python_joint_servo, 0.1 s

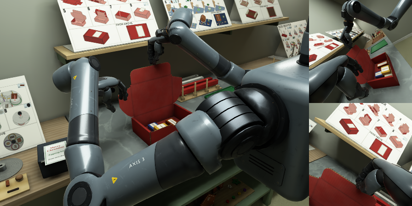R joints 61 14 -29 95 16 -97 49, 659 8 292, 21 11 -97, 98 0 21, 0, tips 17 41 122, 24 52 125, 6 50 124, -13 41 61. L joints 22 56 3 111 100 -75 -33, 555 233 204, 16 -32 -94, -39 85 -35, 45, tips 17 -16 124, 26 -78 125, 6 -78 125, -13 -40 67. Torso joints 636. Base. Camera -172 525 555, 77 -47 -42, -54 -84 -5
right.servo_j([1.070, 0.240, -0.507, 1.661, 0.274, -1.696, 0.862])
right.gripper.move(0.000)
right.move_thumb(0.017, 0.041, 0.122)
right.move_index(0.024, 0.052, 0.125)
right.move_middle(0.006, 0.050, 0.124)
right.move_ring(-0.013, 0.041, 0.061)
left.servo_j([0.380, 0.977, 0.058, 1.946, 1.740, -1.314, -0.571])
left.gripper.move(0.045)
left.move_thumb(0.017, -0.016, 0.124)
left.move_index(0.026, -0.078, 0.125)
left.move_middle(0.006, -0.078, 0.125)
left.move_ring(-0.013, -0.040, 0.067)
torso.move(0.636)
base.move(0.000, 0.000, 0.000)

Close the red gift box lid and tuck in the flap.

right.servo_j([1.063, 0.240, -0.511, 1.659, 0.272, -1.691, 0.863])
right.move_thumb(0.020, 0.061, 0.113)
right.move_index(0.023, 0.039, 0.119)
right.move_middle(0.006, 0.040, 0.118)
left.servo_j([0.383, 0.976, 0.056, 1.942, 1.739, -1.315, -0.572])
left.gripper.move(0.046)
left.move_ring(-0.013, -0.040, 0.066)
